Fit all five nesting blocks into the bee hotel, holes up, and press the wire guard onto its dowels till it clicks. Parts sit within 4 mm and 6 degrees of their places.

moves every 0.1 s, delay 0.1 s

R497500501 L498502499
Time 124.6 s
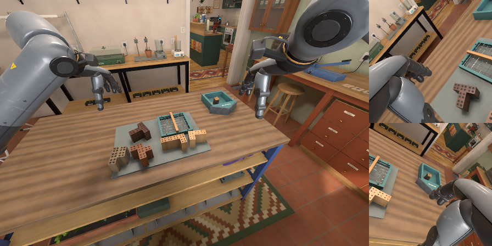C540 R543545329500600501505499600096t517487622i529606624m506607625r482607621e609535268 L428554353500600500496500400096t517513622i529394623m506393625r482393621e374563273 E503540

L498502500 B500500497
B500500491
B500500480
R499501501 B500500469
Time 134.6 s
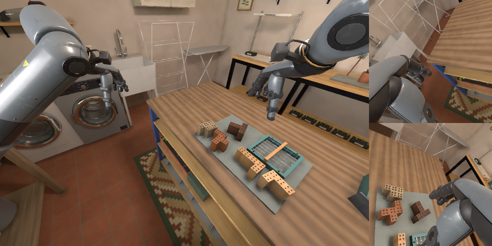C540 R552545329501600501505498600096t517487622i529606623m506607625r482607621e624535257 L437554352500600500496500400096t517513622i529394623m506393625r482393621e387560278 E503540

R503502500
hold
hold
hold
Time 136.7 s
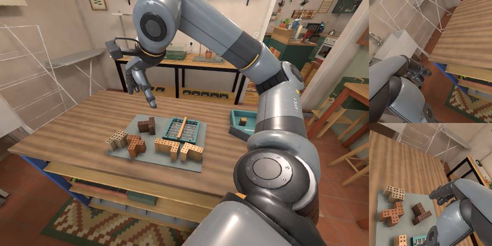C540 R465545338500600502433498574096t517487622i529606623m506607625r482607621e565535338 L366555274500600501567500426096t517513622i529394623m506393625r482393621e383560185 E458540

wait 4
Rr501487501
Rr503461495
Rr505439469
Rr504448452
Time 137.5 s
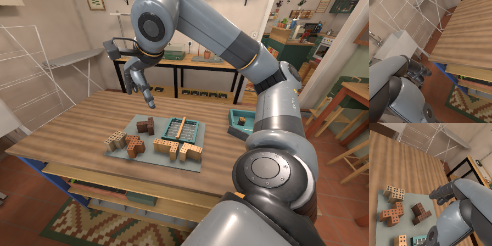C540 R464545338500600502432498574096t517487622i529606623m506607625r483591622e564535339 L366555272500600501568500426096t517513622i529394623m506393625r482393621e383560184 E458540

Rr501474453
hold
hold
Rr500500497
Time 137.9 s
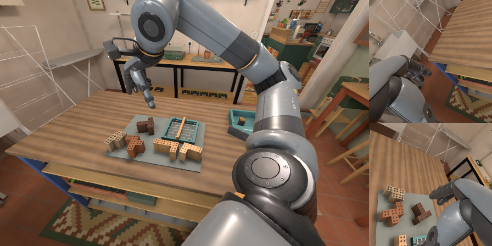C540 R464545338500600502432498574096t517487622i529606623m506607625r487540570e564535339 L366555272500600501568500426096t517513622i529394623m506393625r482393621e383560184 E458540

R502503502499500501500
R500504500497500502500
R497505496494500503500
R493506493491501505500
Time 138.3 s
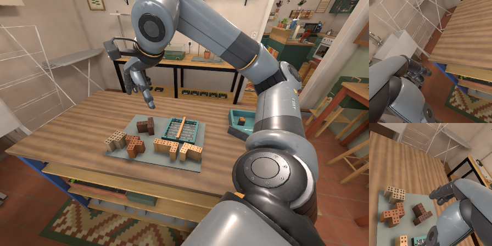C540 R463546338499600501433498574096t517487622i529606623m506607625r487540567e564536339 L366555272500600501568500426096t517513622i529394623m506393625r482393621e383560184 E458540

R489507489488502508500e479505509
R486508485484502509500e480506509
R483508481479503511500e479507509
R481506478475505512500e478511510
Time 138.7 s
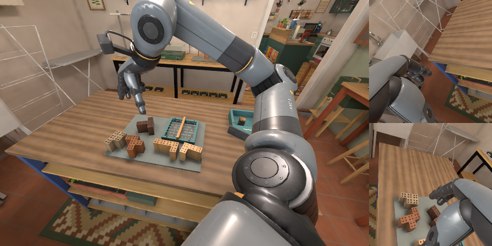C540 R457547331489598484434505575096t517487622i529606623m506607625r487540567e563538340 L366554272500600501568500426096t517513622i529394623m506393625r482393621e383560184 E458540

R480503476470507512500e478513510
R478499475465508513500e478514509
R477494475461510512500e479518510
R477489477456513511500e479520509
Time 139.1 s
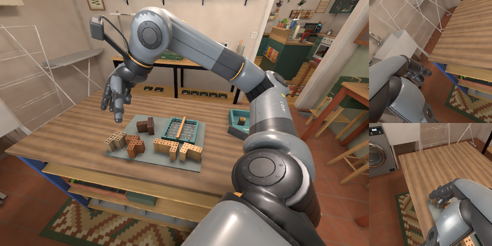C540 R447547319470579447438526574096t517487622i529606623m506607625r487540567e561543341 L366555272500600501568500427096t517513622i529394623m506393625r482393621e383560184 E458540

R477483482450515510500e480518508
R478479490445517508500e480520506
R478475501441518505500e481522505
R479475514436519502500e483523503
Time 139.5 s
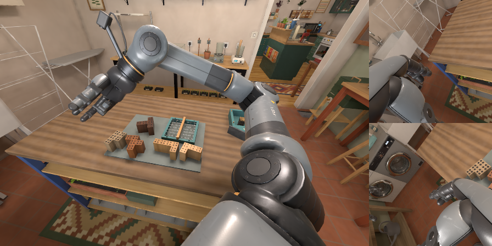C540 R435538309447523418446565553096t517487622i529606623m506607625r487540567e558552343 L366554272500600501568500427096t517513622i529394623m506393625r482393621e383560184 E458540

R480478528432520499500e484522502
R481486539430520497500e486520501
R482495546431520495500
R484503544435519494500
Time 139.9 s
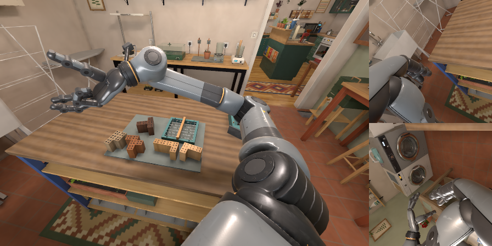C540 R425525320426453452454588487096t517487622i529606623m506607625r487540567e556564342 L366555272500600500568500426096t517513622i529394623m506393625r482393621e383560184 E458540

R487510533442518494500
R491511519450517495500
R495509509455517496500
R498505507456516499500
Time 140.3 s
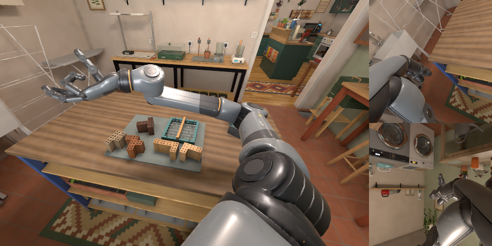C540 R418527336417447520449555434096t517487622i529606623m506607625r487540567e557567341 L366555272500600500568500426096t517513622i529394623m506393625r482393621e383560184 E458540

R499502513453515503500e487474508
R497505522448516506500e479478509
R494510528444517507500e473480510
R493518528444517507500e468482510 L501501503
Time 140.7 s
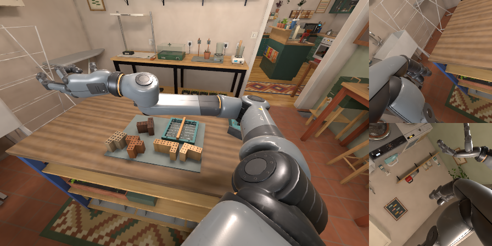C540 R417530344429477567432500427096t517487622i529606623m506607625r487540567e556561343 L366555272500600501568500426096t517513622i529394623m506393625r482393621e383561184 E458540

R494525525445519507500e465486509
R497532521448521506500e463488508
R500537516451523505500e463489506
R504540511456524504500e463490505
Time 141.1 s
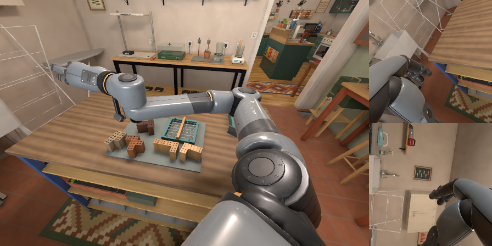C540 R414540354449534579420447472096t517487622i529606623m506607625r487540567e548554345 L366554273500600501568500427096t517513622i529394623m506393625r482393621e383560185 E458540

R508541506459526504500e463491504
R511544504462528503500e462495503
R514542503465530502500e463494502
R517543502468530502500e466498501
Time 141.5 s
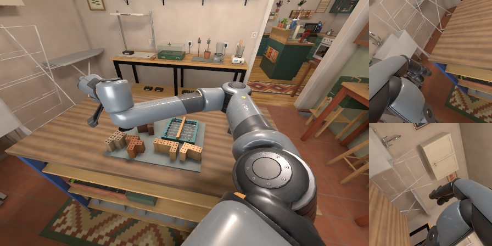C540 R417560357473576559426444537096t517487622i529606623m506607625r487540567e540551346 L366555273500600500568500427096t517513622i529394623m506393625r482393621e383560185 E458540

R518541501472530502500e467502500
R518536500476529501500e470505499
R517534498479527500500e470506498
R516531497482525500500e472507498
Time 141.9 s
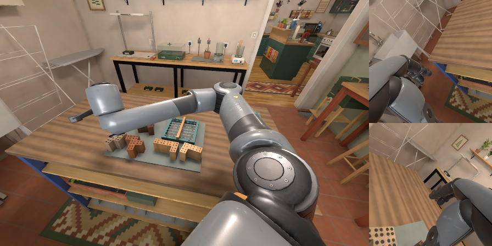C540 R425577356490595530455469584096t517487622i529606623m506607625r487540567e533552347 L366555273500600500568500427096t517513622i529394623m506393625r482393621e383560184 E458540

R515527497485523500500e475506498
R514523497488520499500e477505498
R513518497491517498500e479502498
R512516496493514498500
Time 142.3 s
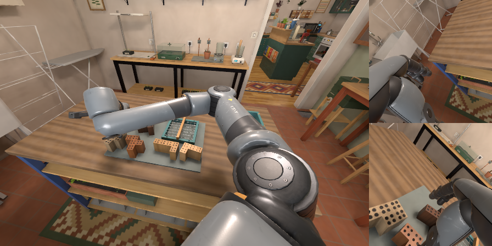C540 R431587354496599512484488598096t517487622i529606623m506607625r487540567e530555346 L366555273500600501568500426096t517513622i529394623m506393625r482393621e383560184 E458540

R510512497495511498500
R507509498496509499500
R504506499497506499500
R503504501
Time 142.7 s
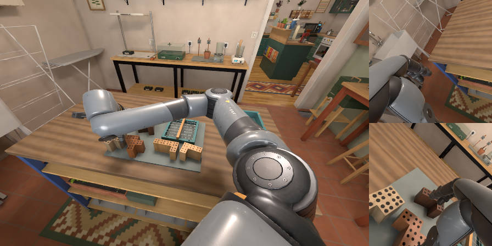C540 R435593352499600503503497600096t517487622i529606623m506607625r487540567e528557346 L366554273500600501568500427096t517513622i529394623m506393625r482393621e383560185 E458540

R502502501
hold
hold
hold
hold
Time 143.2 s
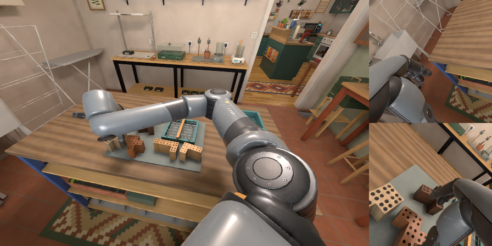C540 R436594351500600501507499600096t517487622i529606623m506607625r487540567e527557346 L366554273500600500568500427096t517513622i529394623m506393625r482393621e383560185 E458540

hold
R501502502
R502503502
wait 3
R500514501500499502500e488492499
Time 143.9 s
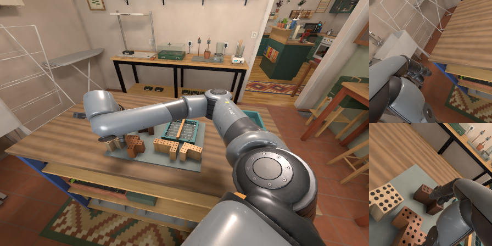C540 R436594351500600501507499600096t517487622i529606623m506607625r487540567e528557346 L366554273500600500568500427096t517513622i529394623m506393625r482393621e383560185 E458540

R500526501e492493500
R501531501499499502500e490502499
R501531501t500502501i500498501m500498500
R500526502t500505502r500500499
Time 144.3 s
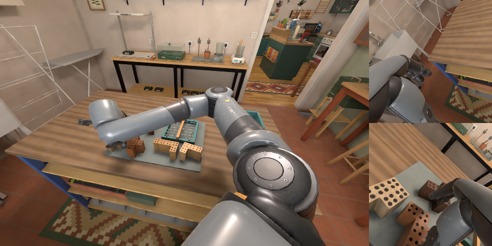C540 R436603351498600501505500600096t517487622i529606623m506607625r487540567e529556346 L366554273500600500568500426096t517513622i529394623m506393625r482393621e383560185 E458540

R500522501t500502501m500498500r500500499
R500515500t500506501i499494501m500493500r500499500
R501510500t500505501i499493501m500489500r500500501
R501505501t500507500m500495500
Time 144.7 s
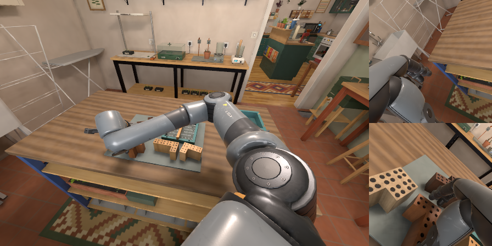C540 R435611351498600500505500600096t517491623i529604624m506605625r487540566e529560345 L366554273500600500568500426096t517513622i529394623m506393625r482393621e383560184 E458540

Rt500505500i500501500m500495500
R501502501t500514502i500495501m500494500r500500498
Rt501529502i499485502m500486500r500500497
Rt501539500i499480502m500480499
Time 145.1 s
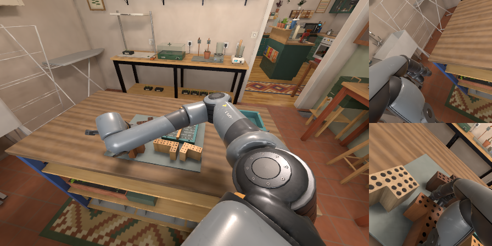C540 R435613351498600500505500600086t517496623i528599625m506598624r487540567e529561345 L366554273500600501568500426096t517513622i529394623m506393625r482393621e383560185 E458540

Rt501537500i499483502m500481499r500500497
Rt502538499i499482502m500480499r500500497
Rt502539498i499481501r500500497
R502500502t503540498m500479499r500500497
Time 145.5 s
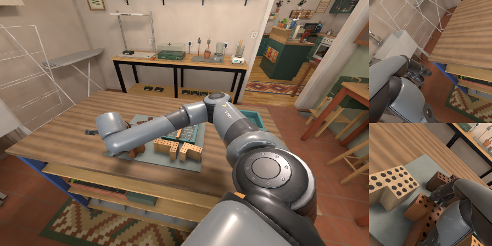C540 R435613351498600500505500600083t516498624i528597625m506597624r487540563e529561346 L366554273500600501568500427096t517513622i529394623m506393625r482393621e383560185 E458540

R502493502
R501483501r500500497
R500470500t503538498
R500462500
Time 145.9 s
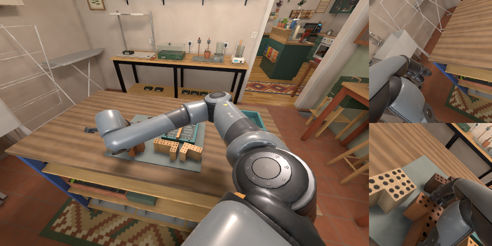C540 R436609351498600500505500600083t516498624i528597625m506598624r487540560e529559345 L366554273500600500568500426096t517513622i529394623m506393625r482393621e383560184 E458540

R501464500i499482502m500480499r500501498e484483500
R502472502t503537499e486482500
R507477507e490479501
R513479512t503536499r500502499e499479500
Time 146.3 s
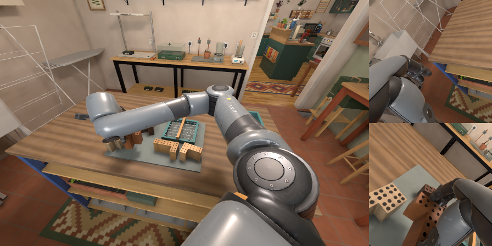C540 R436596351498600500505500600083t516498624i528598625m506598625r487541557e529553346 L366555273500600501568500426096t517513622i529394623m506393625r482393621e383560185 E458540

R524485518500501500500e510483500
R535492521t503537499e520490500 Le503505489
R545498526500502499500e530492498
R551499530500502500500
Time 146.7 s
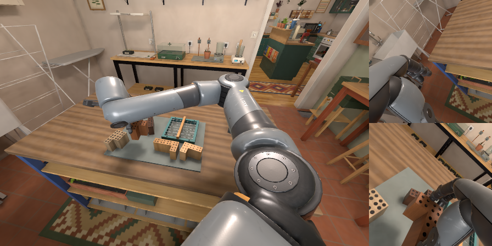C540 R445587358498600501506500600083t516498624i528598625m506598625r486543556e540546346 L366554273500600500568500426096t517513622i529394623m506393625r482393621e383560185 E458540

R555503532499502500500
R556501533499502500500
R557501534
R559501535500502499500
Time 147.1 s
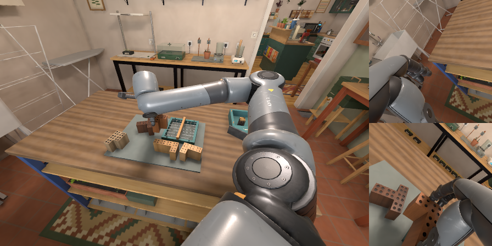C540 R467588371498600500509500600083t516498624i528598625m506598625r486543556e561541341 L366555272500600501568500426096t517513622i529394623m506393625r482393621e383560184 E458540

R561501534
R565501532500502500500
R568501527500502500500
R569501522500502500500
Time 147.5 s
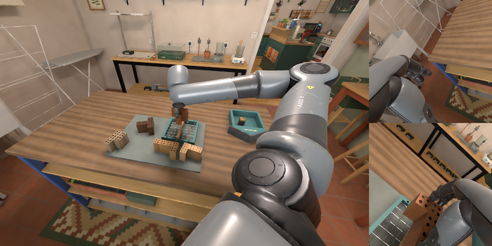C540 R489588384499600500510500599083t516498624i528598625m506598625r486543556e579531328 L366555272500600501568500426096t517513622i529394623m506393625r482393621e383560184 E458540

R569501516500502500500t504537499
R570501512
R568501507500502500500e515478458
R567501504e513484460
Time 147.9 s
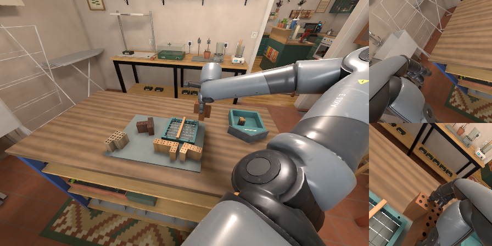C540 R523588393499600500513500599083t517498624i528598625m506597625r486543556e589519310 L366555272500600501568500426096t517513622i529394623m506393625r482393621e383560184 E458540

R565501502500502500500e510486462
R564501502500502499500e507487465
R562501503500502499500
R560501505500502500500
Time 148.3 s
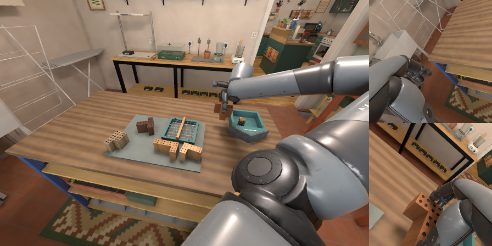C540 R551588393499600500515500599083t518498624i528598625m506597625r486543556e593513296 L366555272500600501568500426096t517513622i529394623m506393625r482393621e383560184 E458540

R558501506500502500500
R555501506
R547502506500501500500
R539504505
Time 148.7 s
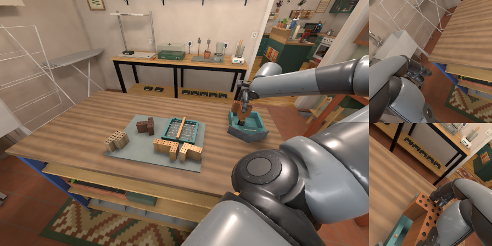C540 R576588395500600500518500598083t518498624i528598625m506597625r486543556e594512290 L366555272500600501568500426096t517513622i529394623m506393625r482393621e383560184 E458540

R526506502500501499500
R516507500
R508504500
hold
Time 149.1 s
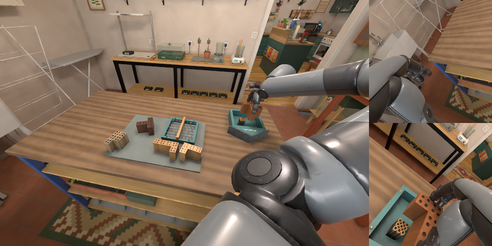C540 R587590396500600500519500598083t518498624i528598625m506597625r486543556e594512290 L366555272500600501568500426096t517513622i529394623m506393625r482393621e383560184 E458540

R502501501t501537499
hold
hold
hold
